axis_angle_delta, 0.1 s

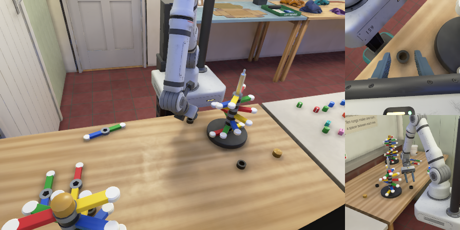R 316 -64 944, -46 53 -71, 75 66 1, 47. Base. Camera 983 -379 1522, -73 26 -63, 30 95 5

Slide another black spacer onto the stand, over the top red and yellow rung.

position: -0.3 0.4 -1.2; rotation: -0.74 -0.51 0.44 0.1
base: 0.0 0.0 0.0
